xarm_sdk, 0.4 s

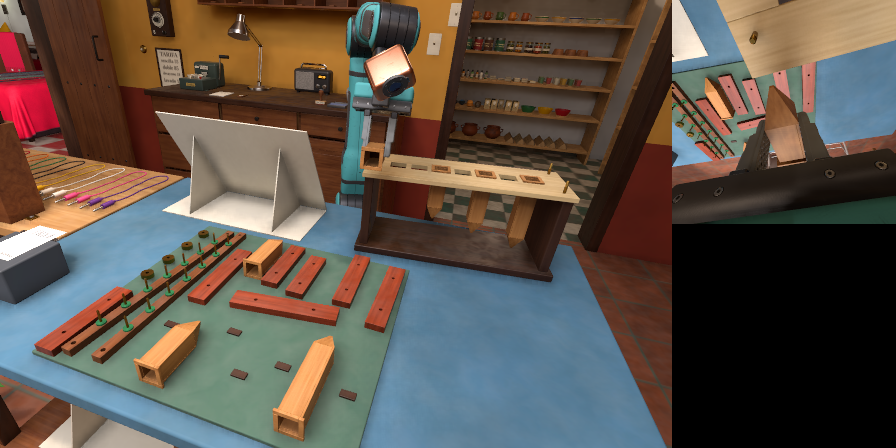R 638 12 1043, 31 -8 -95, 23 97 0, 33. Base. Camera 1351 -55 1248, -88 -1 -47, -3 100 4
arm.set_servo_cartesian([637.9, 12.3, 1042.7, -179.8, 18.8, 166.9])
arm.set_gripper_position(258)
base.move(0.0, 0.0, 0.0)

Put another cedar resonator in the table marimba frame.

arm.set_servo_cartesian([533.7, 70.2, 1039.9, -180.0, 19.4, 168.0])
arm.set_gripper_position(214)
